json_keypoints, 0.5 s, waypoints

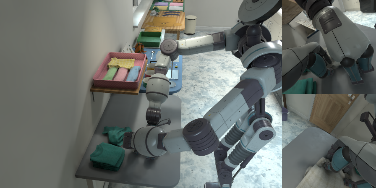R 553 271 762, 0 -3 -100, 9 100 -3, 20, tips 21 37 153, 30 78 155, 6 78 155. L 650 245 763, 1 -8 -100, -8 99 -8, 19, tips 21 -38 154, 30 -77 155, 6 -78 155. Base. Camera 456 1285 1892, 13 -82 -56, -99 -15 -1
{"right": {"points": [552.2, 274.8, 881.5, 550.7, 250.9, 762.3, 554.4, 290.8, 761.0], "thumb": [21.4, 37.3, 153.3], "index": [29.7, 77.9, 154.5], "middle": [5.8, 77.7, 154.5]}, "left": {"points": [649.1, 254.6, 882.4, 648.5, 264.4, 761.2, 651.5, 225.1, 764.4], "thumb": [21.3, -37.8, 153.5], "index": [29.7, -77.3, 154.5], "middle": [5.6, -78.0, 154.5]}, "base": [0.0, 0.0, 0.000]}

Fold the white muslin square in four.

{"right": {"points": [551.7, 270.5, 881.4, 551.1, 253.2, 761.8, 553.8, 282.0, 761.1], "thumb": [22.3, 46.1, 151.2], "index": [29.7, 71.3, 152.9], "middle": [5.8, 73.5, 153.3]}, "left": {"points": [649.2, 251.8, 882.0, 649.5, 251.0, 761.6, 651.0, 231.2, 763.3], "thumb": [24.2, -65.5, 144.3], "index": [29.2, -59.3, 148.8], "middle": [6.6, -68.1, 150.9]}, "base": [0.3, 0.1, 0.000]}
